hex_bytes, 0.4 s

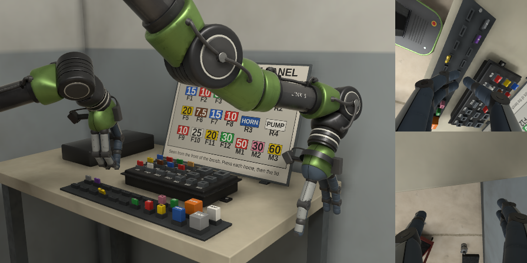R 239 371 844, 0 100 0, 66 0 75, 126, tips 0 -75 146, 12 74 147, -12 74 147. L -199 287 985, 11 98 15, 29 -18 94, 6, tips 0 12 145, 12 -11 146, -12 -11 146. Base. Camera 376, 0 22 98, 100 1 0

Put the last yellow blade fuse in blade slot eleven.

8008008008008008000008008008008008008008008008008BA6BE9386A37C34FFF128008128148007E480C8007E580C800800800
